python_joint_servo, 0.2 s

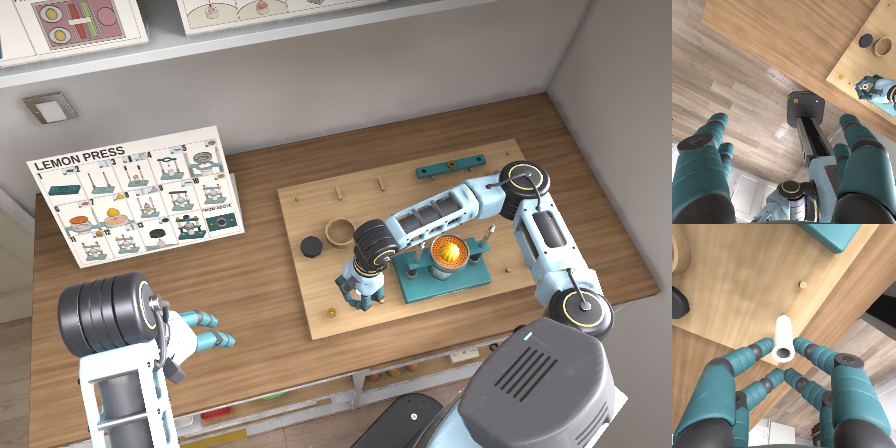R joints 80 43 -87 115 -96 80 72, 410 -80 985, 0 17 -98, -100 0 0, 16, tips 18 -17 130, 19 16 131, -19 6 128, -19 -6 128. L joints 160 35 -129 74 -42 115 -60, 412 262 1386, 0 0 -100, 0 -100 0, 112, tips 19 66 131, 19 -66 131, -19 -66 131, -19 66 131. Torso joints 757. Base. Camera 173 210 2047, 33 -32 -89, -69 -72 0
right.servo_j([1.396, 0.744, -1.518, 2.011, -1.667, 1.396, 1.262])
right.gripper.move(0.016)
right.move_thumb(0.018, -0.017, 0.130)
right.move_index(0.019, 0.016, 0.131)
right.move_middle(-0.019, 0.006, 0.128)
right.move_ring(-0.019, -0.006, 0.128)
left.servo_j([2.796, 0.618, -2.247, 1.288, -0.730, 2.002, -1.054])
left.gripper.move(0.112)
left.move_thumb(0.019, 0.066, 0.131)
left.move_index(0.019, -0.066, 0.131)
left.move_middle(-0.019, -0.066, 0.131)
left.move_ring(-0.019, 0.066, 0.131)
torso.move(0.757)
base.move(0.000, 0.000, 0.000)

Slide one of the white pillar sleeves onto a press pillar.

right.servo_j([1.493, 0.877, -1.413, 2.105, -1.521, 1.509, 1.299])
right.gripper.move(0.002)
right.move_thumb(0.018, -0.009, 0.128)
right.move_index(0.019, 0.001, 0.125)
right.move_middle(-0.019, 0.002, 0.126)
right.move_ring(-0.019, -0.002, 0.126)
left.servo_j([2.797, 0.618, -2.247, 1.289, -0.730, 2.002, -1.053])
